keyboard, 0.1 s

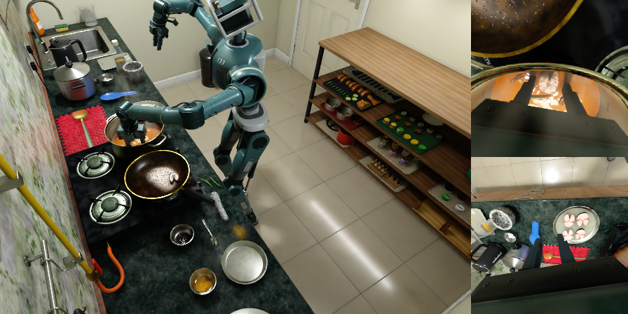R -414 786 1568, -27 96 2, 62 19 -76, 30. L -435 973 983, 0 100 0, -100 0 -4, 53. Base. Camera 1992, 0 72 69, 100 0 0

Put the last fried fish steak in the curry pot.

L> r1
